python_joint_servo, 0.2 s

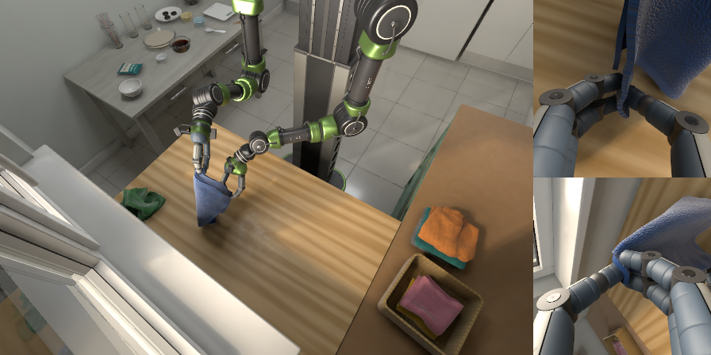R joints -10 -5 129 28 -44 151, 573 -77 1123, 64 28 -71, -59 -42 -69, 0, tips 0 -6 142, 12 7 144, -12 7 144. L joints -46 -4 92 -30 -31 151, 517 -51 890, 75 24 -61, 30 -95 0, 0, tips 0 7 142, 12 -6 144, -12 -5 144. Torso joints 708. Base. Camera 820 407 1833, -40 -35 -85, -57 82 -7
right.servo_j([-0.172, -0.086, 2.253, 0.486, -0.762, 2.636])
right.gripper.move(0.000)
right.move_thumb(0.000, -0.006, 0.142)
right.move_index(0.012, 0.007, 0.144)
right.move_middle(-0.012, 0.007, 0.144)
left.servo_j([-0.808, -0.062, 1.606, -0.521, -0.541, 2.631])
left.gripper.move(0.000)
left.move_thumb(0.000, 0.007, 0.142)
left.move_index(0.012, -0.006, 0.144)
left.move_middle(-0.012, -0.005, 0.144)
torso.move(0.708)
base.move(0.000, 0.000, 0.000)

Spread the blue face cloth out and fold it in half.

right.servo_j([-0.162, -0.093, 2.255, 0.505, -0.759, 2.632])
right.move_thumb(0.000, 0.008, 0.134)
right.move_index(0.012, -0.004, 0.139)
right.move_middle(-0.012, -0.004, 0.139)
left.servo_j([-0.795, -0.076, 1.623, -0.475, -0.529, 2.577])
left.move_thumb(0.000, -0.006, 0.135)
left.move_index(0.012, 0.005, 0.139)
left.move_middle(-0.012, 0.006, 0.139)
